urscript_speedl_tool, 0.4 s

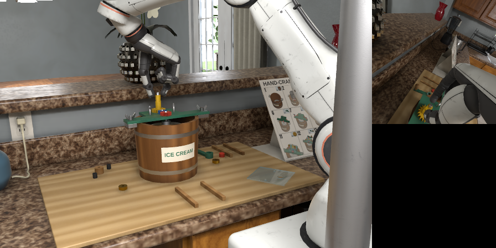R -93 168 1140, -8 98 19, 89 -2 46, 8, tips 22 45 177, 22 86 178, 9 62 106, -14 57 93, -30 55 84. Base. Camera 430, -1 24 97, 100 3 0

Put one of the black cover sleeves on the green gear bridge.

speedl(in_tool([0.106, -0.060, -0.034, 0.04, -0.07, -0.25]), a=5)
rq_move(240)
set_thumb([0.000, 0.000, 0.000])
set_index([0.000, 0.000, 0.000])
set_middle([0.000, 0.000, 0.000])
set_ring([0.000, 0.000, 0.000])
set_little([0.000, 0.000, 0.000])
set_base([0.000, 0.000, 0.000])
